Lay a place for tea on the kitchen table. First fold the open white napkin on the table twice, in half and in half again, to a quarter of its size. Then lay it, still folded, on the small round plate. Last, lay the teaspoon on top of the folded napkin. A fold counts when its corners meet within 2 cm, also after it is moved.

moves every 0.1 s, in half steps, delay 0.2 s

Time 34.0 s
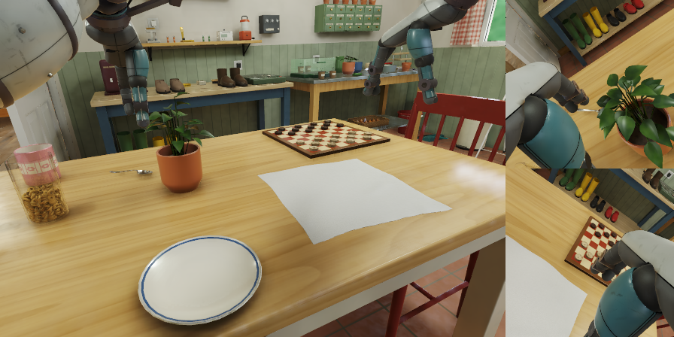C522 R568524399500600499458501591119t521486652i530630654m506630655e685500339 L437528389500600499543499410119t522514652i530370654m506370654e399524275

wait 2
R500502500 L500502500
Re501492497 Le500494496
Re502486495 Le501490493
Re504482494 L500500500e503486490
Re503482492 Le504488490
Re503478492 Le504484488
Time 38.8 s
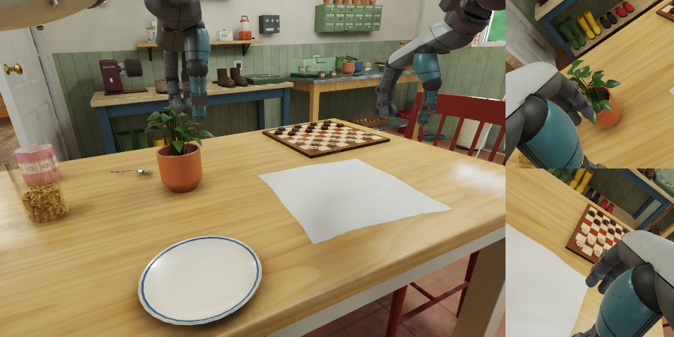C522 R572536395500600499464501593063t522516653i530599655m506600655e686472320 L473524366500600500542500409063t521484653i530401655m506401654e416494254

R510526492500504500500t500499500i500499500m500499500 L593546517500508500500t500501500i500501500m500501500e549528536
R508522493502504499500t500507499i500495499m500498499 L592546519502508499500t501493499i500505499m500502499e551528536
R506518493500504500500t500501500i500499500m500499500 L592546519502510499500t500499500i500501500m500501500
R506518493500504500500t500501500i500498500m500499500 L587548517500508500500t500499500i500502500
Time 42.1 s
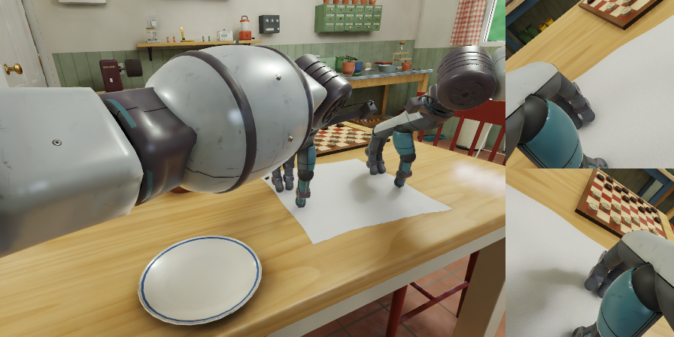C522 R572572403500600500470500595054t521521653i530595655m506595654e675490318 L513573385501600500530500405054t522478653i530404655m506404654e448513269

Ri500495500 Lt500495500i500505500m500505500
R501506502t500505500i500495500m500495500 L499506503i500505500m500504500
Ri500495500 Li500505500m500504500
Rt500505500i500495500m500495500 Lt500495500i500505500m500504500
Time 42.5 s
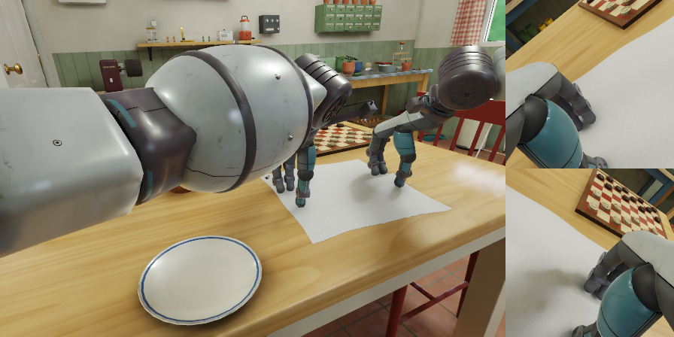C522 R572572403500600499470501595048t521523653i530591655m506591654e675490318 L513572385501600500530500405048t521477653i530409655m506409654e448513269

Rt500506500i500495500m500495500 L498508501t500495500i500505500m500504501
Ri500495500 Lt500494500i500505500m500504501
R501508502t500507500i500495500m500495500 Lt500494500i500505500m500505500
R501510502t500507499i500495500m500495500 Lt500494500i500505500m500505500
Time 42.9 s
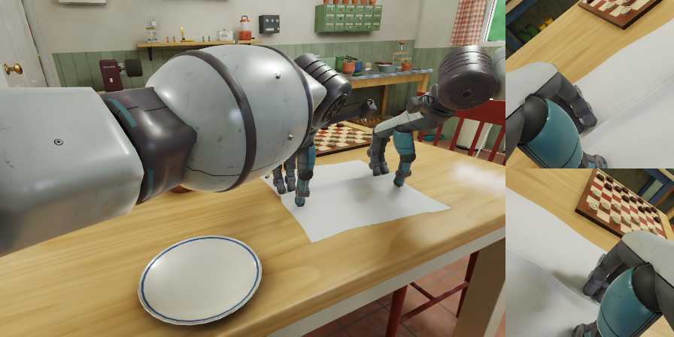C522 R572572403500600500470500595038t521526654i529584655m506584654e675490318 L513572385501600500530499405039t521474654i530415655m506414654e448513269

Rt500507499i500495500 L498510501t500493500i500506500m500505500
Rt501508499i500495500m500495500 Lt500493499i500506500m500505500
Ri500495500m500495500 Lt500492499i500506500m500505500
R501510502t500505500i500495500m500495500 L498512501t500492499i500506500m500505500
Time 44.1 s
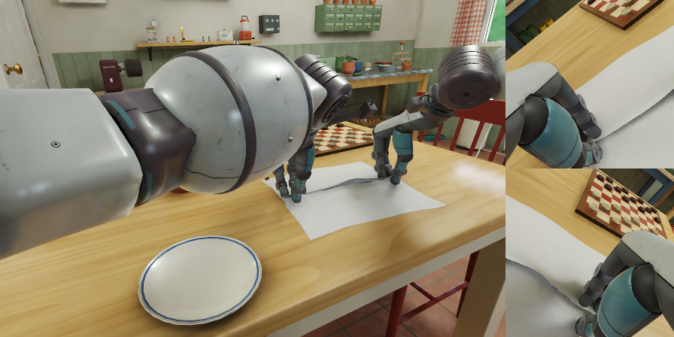C522 R572572403500600500470500595011t521536654i529566655m506568655e675490318 L513572384501600500530500405005t521458653i530434656m506432655e448513269

R501508504t501509499m500496500 Lt500498500i500501500m500503500
Rt501509499 Lt501488496i499508497m500504498
R501510502t500506499m500499500 Lt502477492i499514494m500507496
Rt501514496i500493497m500496498 Lt503470489i499518492m501509495
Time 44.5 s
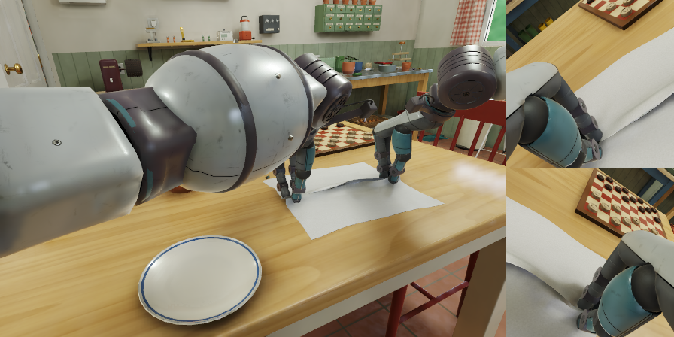C522 R572572403500600500470500595000t521542654i530562655m506562655e675490318 L513572384501600500530500405000t521457654i530438655m506436655e448513269

Rt502524492i499486494m501492496
Rt504531488i499482492m501490495
hold
hold
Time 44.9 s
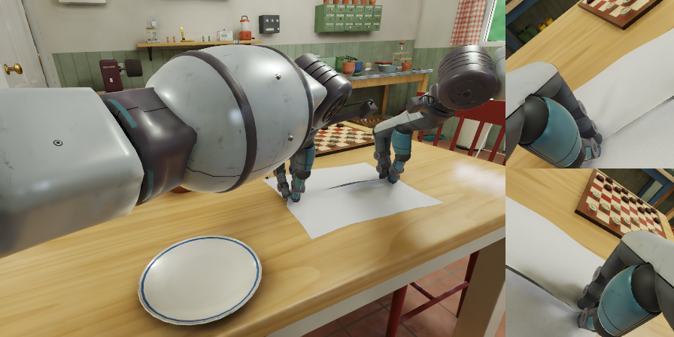C522 R572572403500600500470500595000t521543654i530562654m506562655e675490318 L513572385501600500530500405000t520455653i528444652m506439654e448513269

hold
L497502499
L497494499
L496486501i501513494
L499480503
L501482502
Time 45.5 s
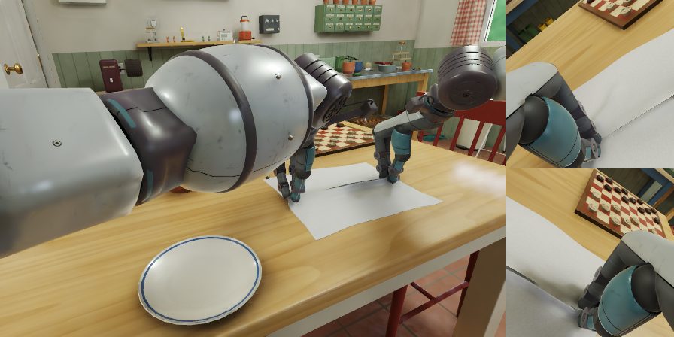C522 R572572403500600500470500595000t520543654i529562655m506561655e675490318 L513572384501600500530500405000t520455653i528444652m507439654e448513269

L500484500
L500492500
hold
hold
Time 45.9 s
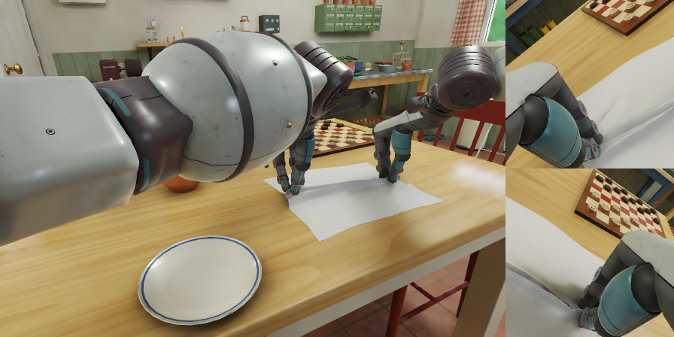C522 R572572403500600500470500595000t520543654i529562655m506561655e675490318 L513567385500600500530500405000t520455653i530444652m507439654e447512269

hold
hold
L501504502
hold
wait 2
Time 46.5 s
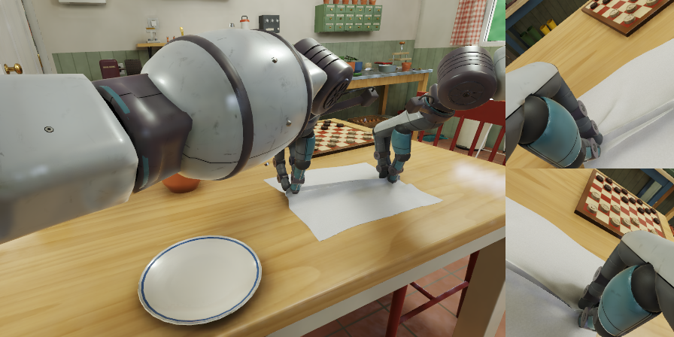C522 R572572403500600500470500595000t520543654i529562655m506561655e675490318 L513567385500600500530500405000t520455653i530444652m507439654e448512270

Lt504477492i499507497m500503498
Lt502497498i500490502m499488501
Lt502516500i501469504m499477501
Lt502522501i501464502m499472501
Lt501524501m500481500
Li500484498m500486500
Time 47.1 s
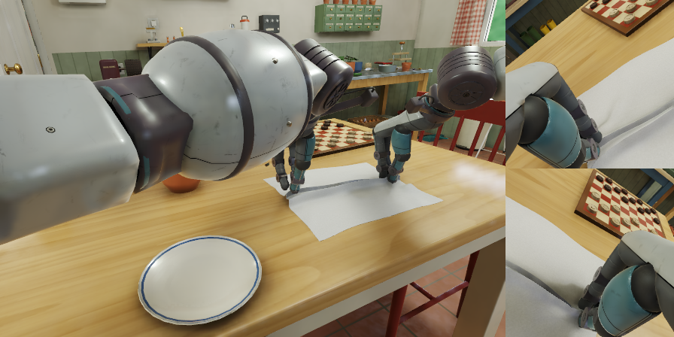C522 R572572403500600500470500595000t520543654i529562655m506561655e675490318 L513568385500600500530500405014t521460653i530428657m506424654e448512270

L500502500
hold
hold
hold
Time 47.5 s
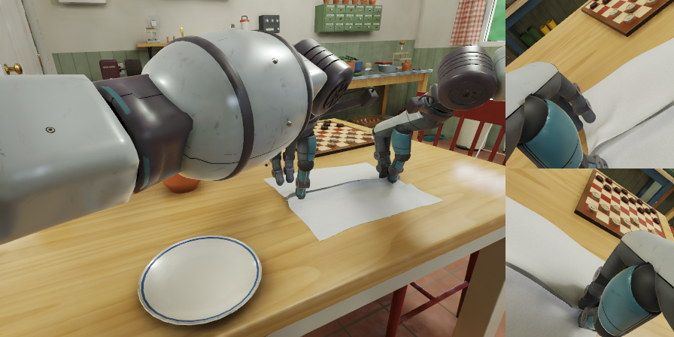C522 R572572403500600500470500595000t520543654i529562655m506561655e675490318 L513568385500600500530500405053t521479654i530405655m506406655e447512269

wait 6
L500502500
L501502497
L502502495
L502502495
L502502495
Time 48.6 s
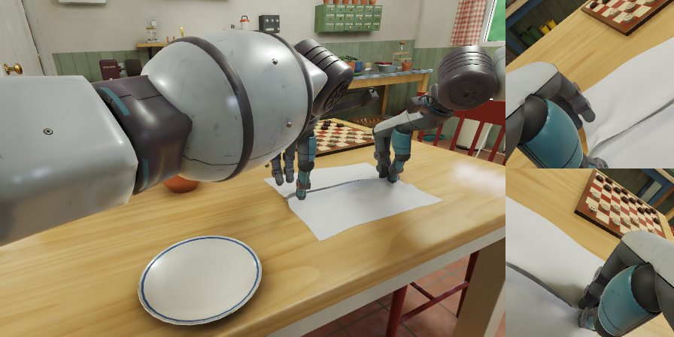C522 R572572403500600500470500595000t520543654i529562655m506561655e675490318 L513568384500600500530500405054t521479654i530405655m506405655e447513269

hold
L501500497
hold
hold
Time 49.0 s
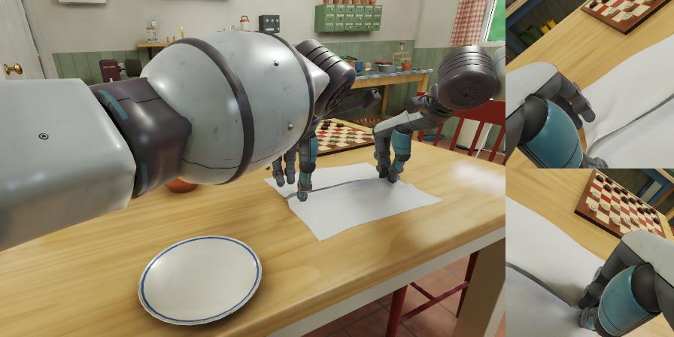C522 R572572403500600500470500595000t520543654i529562655m506561655e675490318 L513568383500600500530500405054t521479654i530405655m506405655e447513268

hold
hold
hold
L501500504
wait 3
L502504499
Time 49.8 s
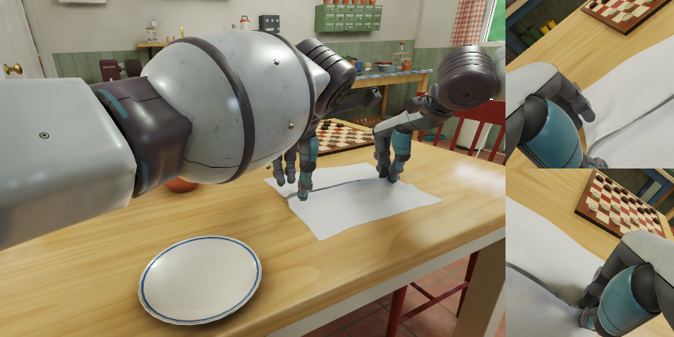C522 R572572403500600500470500595000t520543654i529562655m506561655e675490318 L513567383500600500530500405054t521479654i530405655m506405655e447513269

L506508498
L510514498
L512518497
L510520498
L504522500
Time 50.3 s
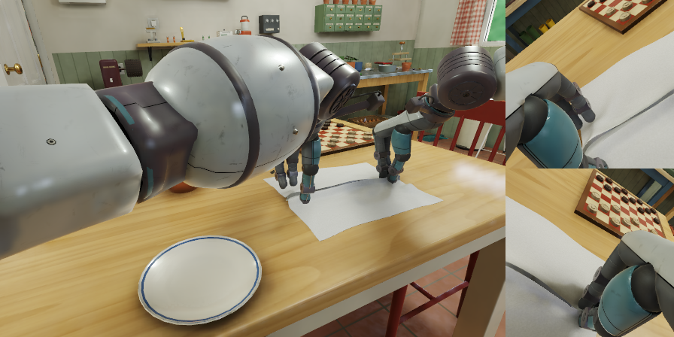C522 R572572403500600500470500595000t520543654i529562655m506561655e675490318 L515570382500600500530500405054t521479654i530405655m506405655e449514268

L500520500
L500516500
Rt504530489 L500516500
hold
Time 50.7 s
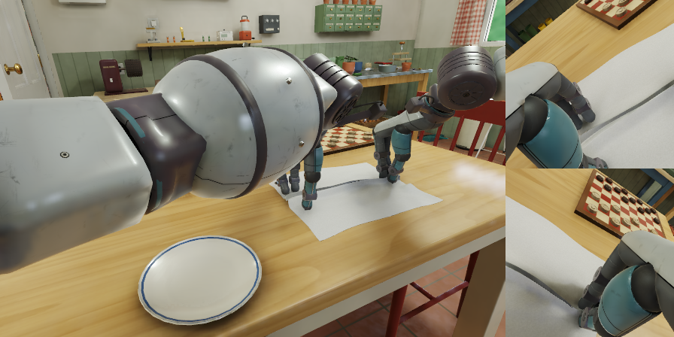C522 R572572403500600500470500595000t520544654i529562655m506561655e675490318 L516572382500600500530500405054t521479653i530405655m506405654e450515268

L500514500
hold
Lt501500500
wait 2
L500512500t501494500i500503500m500503500
Li500505500m500505500
L500510500
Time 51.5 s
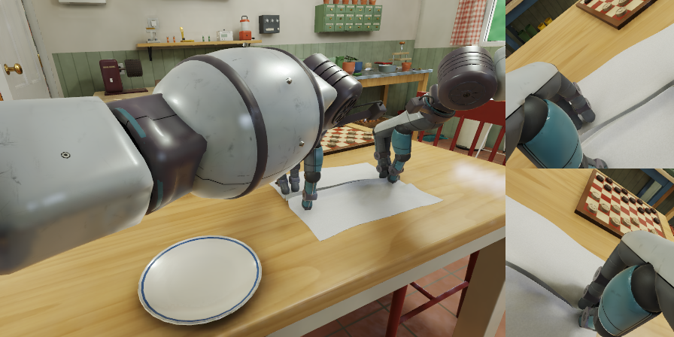C522 R572572403500600500470500595000t520544654i529562655m506561655e675490318 L516573382501600500530500405054t521480653i530405655m506405654e450515268

Li500505500m500504500
Lt500495500i500505500m500504500
L500508500i500505500m500504500
Lt500495500i500505500m500504500
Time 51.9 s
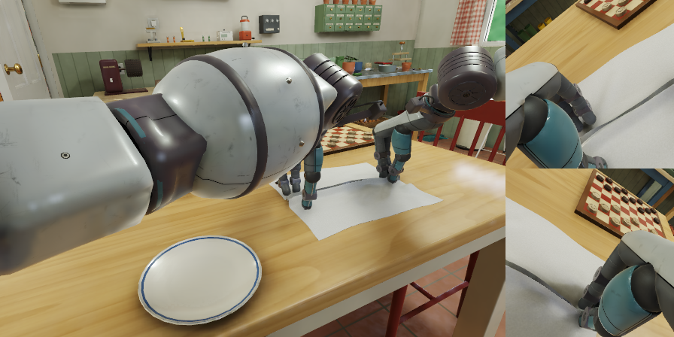C522 R572572403500600500470500595000t520544654i529562655m506561655e675490318 L516572382501600500530499405045t521476653i530411655m506411654e450515268

L499510503t500495500i500505500m500504500
L499510503t500494500i500505500m500504500
Li500505500m500504500
Lt500493500i500505500m500504501
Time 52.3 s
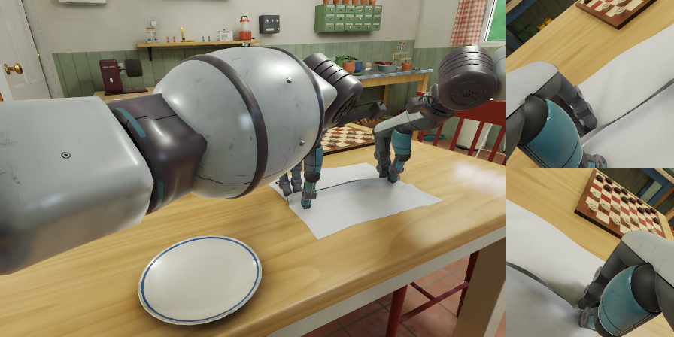C522 R572572403500600500470500595000t520544654i529562655m506561655e675490318 L516572382501600500530499405037t521474654i530417655m506416654e450515268

Lt501493500i500505500m500504501
Lt501493499i500506500m500505500
L500512500t501492500i500506500m500506500
Li500506500m500506500
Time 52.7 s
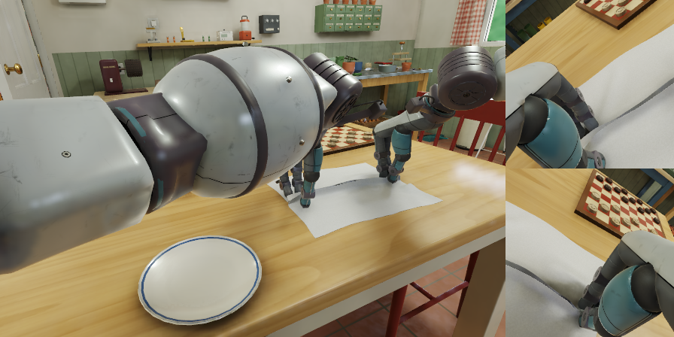C522 R572572403500600500470500595000t520544654i529562655m506561655e675490318 L516572382501600499530499405026t521469654i530423655m506421655e450515268

Lt500494500i500506500m500505500
L498512501t500497500i500506500m500506500
Lt500498499i500506500m500506500
Li500506500m500506500
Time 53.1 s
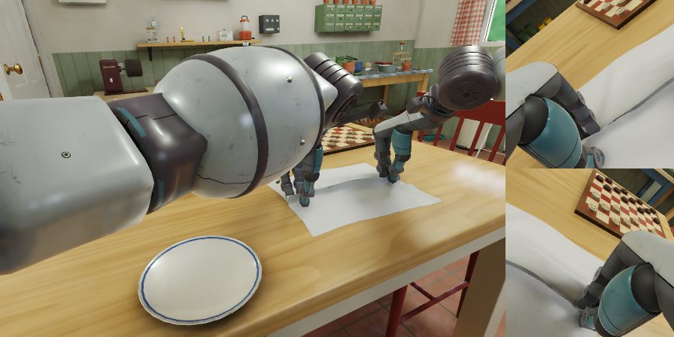C522 R572572403500600500470500595000t520544654i529562655m506561655e675490318 L516572382501600499530499405017t521465654i530429655m506427655e450515268

L498510501i500507499m500506499
Li500507499m500506500
Lm500505500
L498510501t501494499m500501499
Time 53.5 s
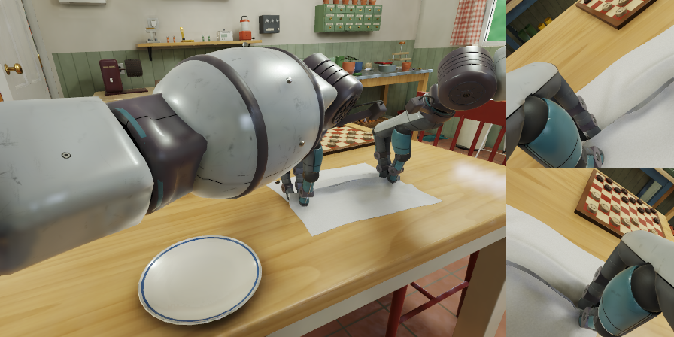C522 R572572403500600500470500595000t520544654i529562655m506561655e675490318 L516572382501600500530499405009t521464653i530436655m506435654e450515268

Lt501484497i499508497m500503498
Lt502474493i499514494m501506497
L501510502t503474492i499516493m501507497
L501512502t503474491m501507496
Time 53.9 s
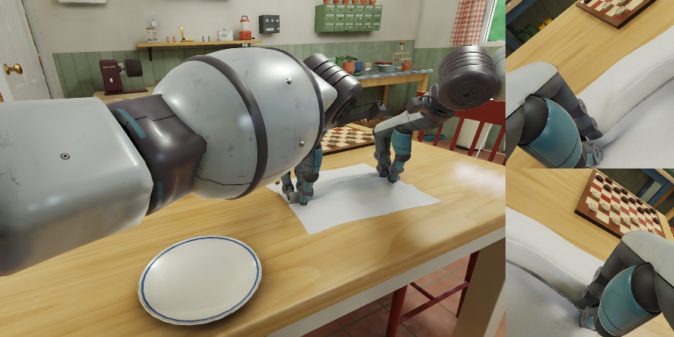C522 R572572403500600500470500595000t520544654i529562655m506561655e675490318 L516573382501600500530500405000t522459653i530440654m506439653e450515267

Lm500507496
Lm500507497
Lt503474491
hold
Lt503473491m501507497
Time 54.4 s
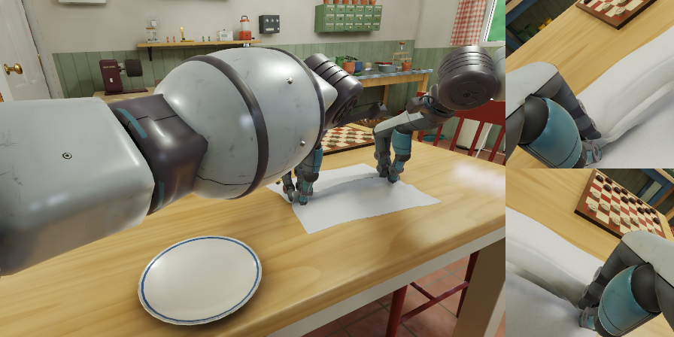C522 R572572403500600500470500595000t520544654i529562655m506561655e675490318 L516573382501600500530500405000t521459653i528439654m506441653e450515268

hold
R500498500 L498502501
R500476500 L498486501
R501448502 L500464500501500502500i501518492
R502424499 L500442500
R503416490497504499500 L500434500500502500500e484478515
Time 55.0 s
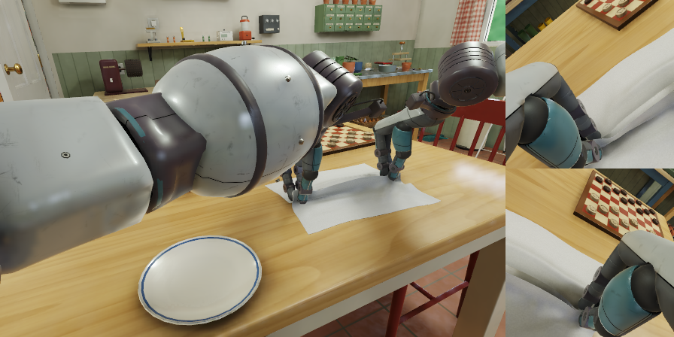C522 R572569404500600500470500595000t520544654i529562655m506560654e676489318 L516571382500600500530500405000t521459653i528439654m507441654e450515268

R501414482497510499500 L499430503500504500500e482474520
R501416471497520499500 L498428512498510501500e481470523
R499424455497528499500 L497430520498516501500e481466527
R488436442497530499500 L491432521498522501500e473462524
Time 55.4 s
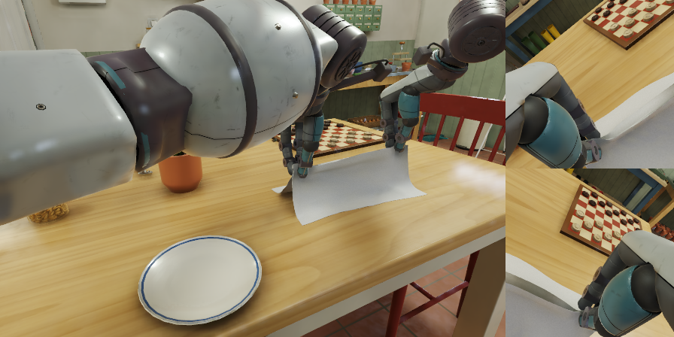C522 R572548400500600500478500597000t519545654i529562655m506560654e681481320 L515554384500600500527500404000t521458653i527438654m507441654e446510272

R471458428496530500500 L483440516498526501500e465462514
R457478420496528500500 L472452505497528499500e455464501
R451490421495524498500 L461466490497528499500e447468487
R447498422493522499500 L451482474496528500500e441472472
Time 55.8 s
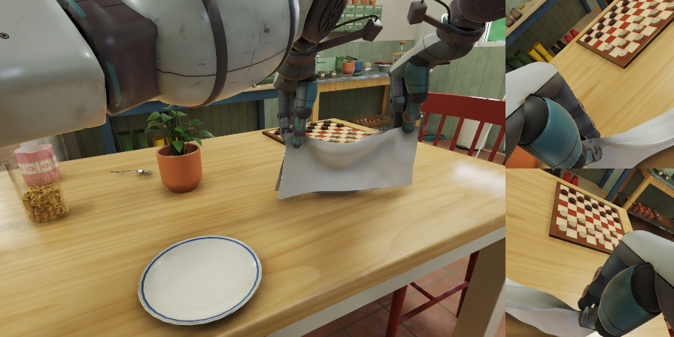C522 R567537386499600498499502600000t520545654i529562655m506560654e677485320 L512540387499600499509500400000t521458653i527438655m507441654e439501275

R445500421493520499500e441552513 L445490464496526500500e439474460
R445500421496520500500e442524534 L441494459495526498500e436472454
R446500420496520500500e443502551 L439498456493526499500
R447502422493520499500e439496557 L441500455494526500500m500507496
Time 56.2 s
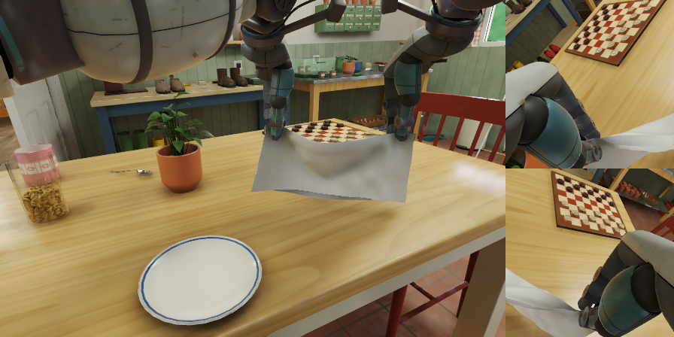C522 R556536369498600495515505599000t520545654i529562655m506560654e666494324 L501537380498600497488497401000t521458653i527438655m507441654e426495268

R446500425493520499500e432494557 L443500456494524500500
R454498434493518499500e436494549 L451500464494520500500
R466500447496514500500e447496539 L463502472495514498500
R478502468496508500500e465498525 L479502480496510500500
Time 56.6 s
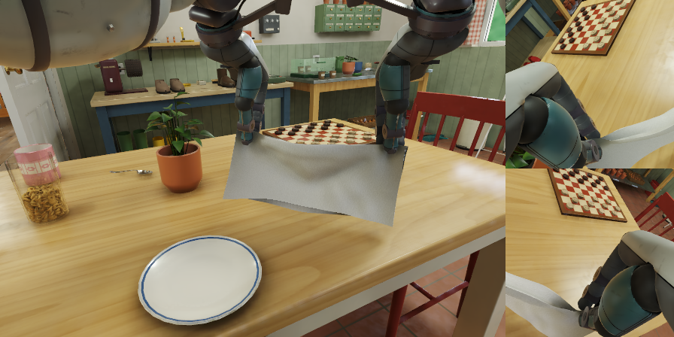C522 R546536355497600493527507596000t520545654i529562655m506560654e657493333 L490536372497600494473493404000t521458653i527438655m506441653e417491261

R490502487e483498511
L500498500
hold
hold
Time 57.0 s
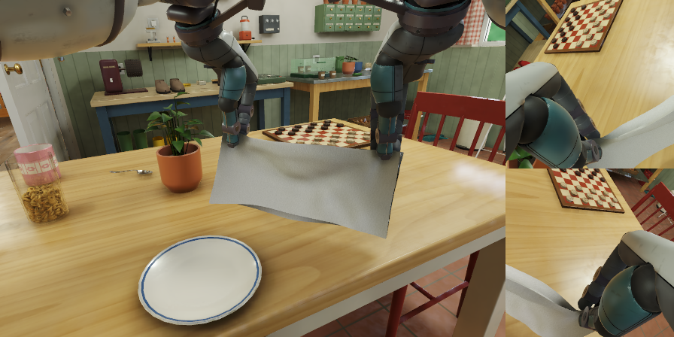C522 R542536349497600492532509594000t520545654i529562655m506560654e649492338 L486536369496600492467491406000t521458653i527438655m506441653e412488256

L498500501
hold
hold
hold
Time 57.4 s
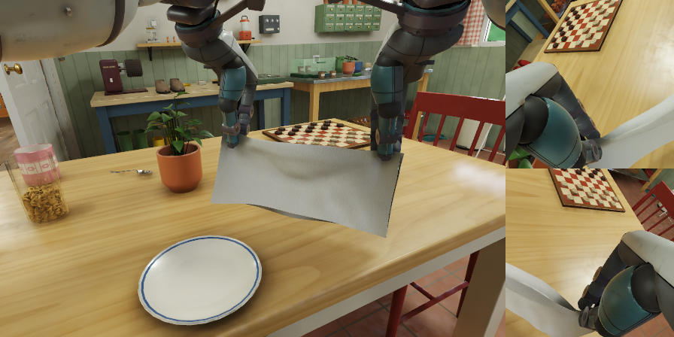C522 R542536349497600491532509594000t520545654i529562655m506560654e649492338 L486536369496600492467491406000t521458653i527438655m506441653e412488257

hold
hold
hold
hold
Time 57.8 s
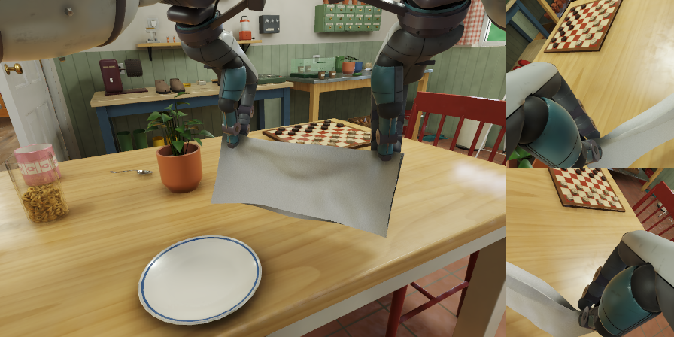C522 R542536349497600491532509594000t520545654i529562655m506560654e649492338 L486536369496600492467491406000t521458653i527438655m506441653e412488257

hold
hold
hold
hold
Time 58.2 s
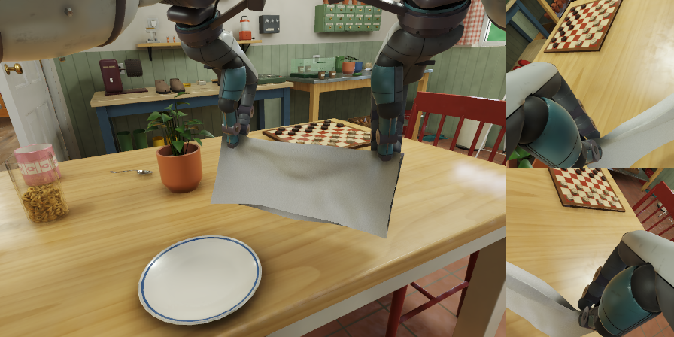C522 R542536349497600491532509594000t520545654i529562655m506560654e649492338 L486536369496600492467491406000t521458653i527438655m506441653e412488257

hold
hold
hold
hold
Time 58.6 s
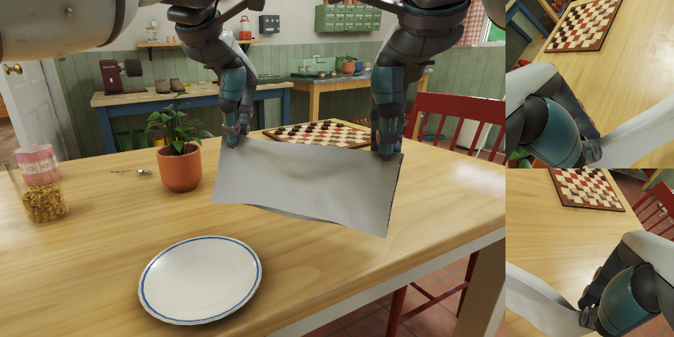C522 R542536349497600491532509594000t520545654i529562655m506560654e649492338 L486536369496600492467491406000t521458653i527438655m506441653e412488257

R499502503 L501502504
R506512519496500501500e513480510 L507512519497500499500
R511522539493500503500e525456520 L513522538492500501500
R520536561489500504500e535436523 L521536558488500503500
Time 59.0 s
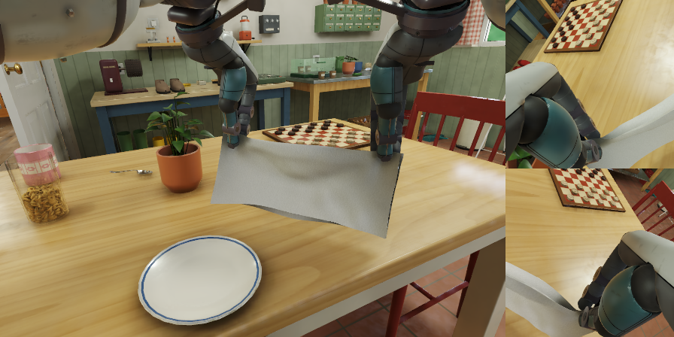C522 R543537351497599490532510594000t520545654i529562655m506560654e650491339 L487537370497600491467491406000t521458653i527438655m506441653e413488258

R523546573485500506500e538444513 L525544572485500506500
R525554574483500507500 L526556571483498507500
R525558568483500507500 L525558568483498507500
R524556566483502507500 L522558565483500507500
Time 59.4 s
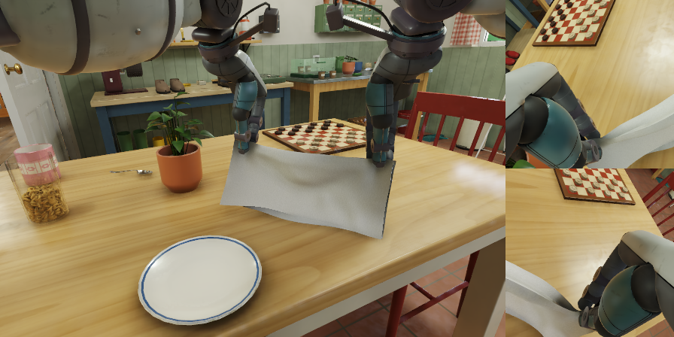C522 R546545362495598482532519593000t520545654i529562655m506560654e655482342 L490545382494598482468481407000t521458653i527438655m506441653e421489270

R521558563481502507500 L521558563483500507500
R520558561483500507500 L521560558485500506500
R522556560486500508500 L521556558487500505500
R521548556490500506500 L519548557489500504500
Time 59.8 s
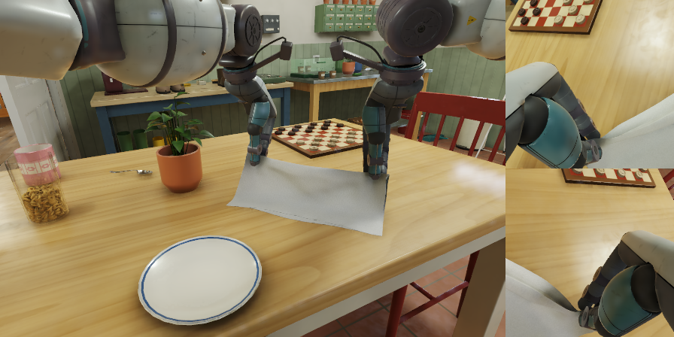C522 R551559377490594467531534589000t520545654i529562655m506560654e659480341 L496559396490594467469465411000t521458653i527438654m506441653e442489290

R519542553491500504500 L519542553491500506500
R516534545494500502500 L516536545
R513526538 L512526536499500503500
R506514521501500502500 L504514520
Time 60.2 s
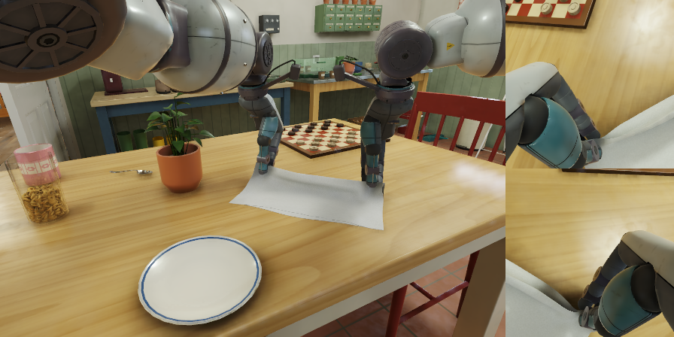C522 R555568388487591460530542586000t520545654i529562655m506560655e658481341 L500568407487591460470458414000t521458653i527438655m506441653e460486303

hold
L497500499
hold
L500502500
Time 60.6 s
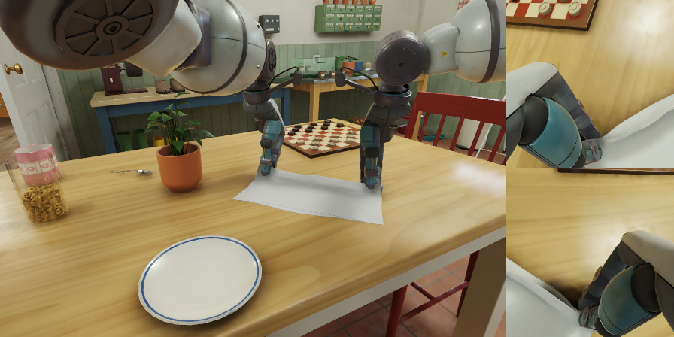C522 R556570390486590460529543586000t520545654i529562655m506560655e658481341 L500570410487591460471457414000t521458653i527438655m506441653e464485305

R501500502
hold
R501500502
hold
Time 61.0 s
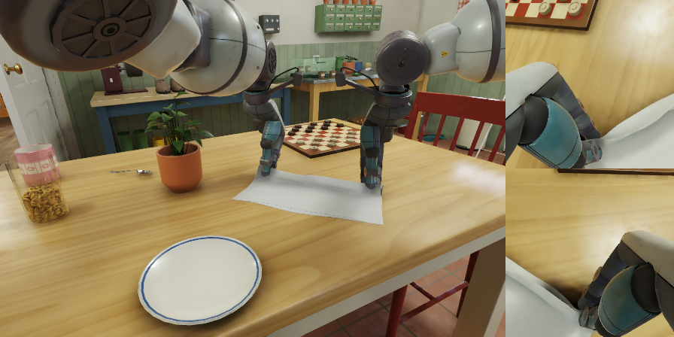C522 R556570391486591460529542586000t520545654i529562655m506560655e658481341 L500570410487591460471458414000t521458653i527438654m506441653e464485305

R500500500
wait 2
Rt504523491i500486494m500496497 L501500502t503478492i502514494m500502498
R501500502t503501498i501508501m499515501 Lt501499499i502492501m499484502
Rt501475500i501532502m500530501 L501498502t501521501i502471502m500468503
R501498504t502471500i500539500m500535501 L501498502t500531501i501461500m500465501
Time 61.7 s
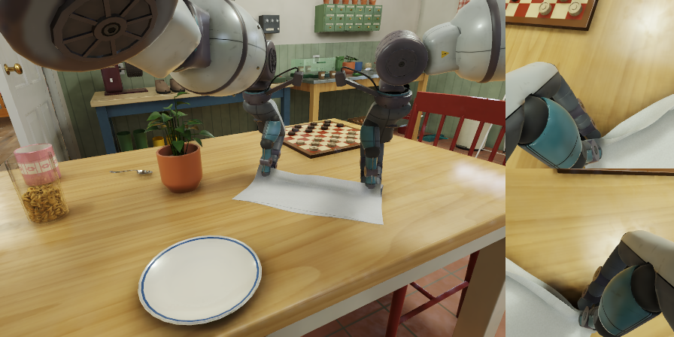C522 R556570391486591460529542586000t520545653i530563655m506563654e658481341 L500570410487591460471458414000t521457652i529437655m506437654e465485305

Rt500468501i500535500m501524500 L501498504i501466499m501476499
Rt500484499i500520498m500515499 Li500487498m500486498
R503506501i500516499m500511499 L501504502i500488499m500491499
R503506507i500515499m500507500 L503504507i500489500
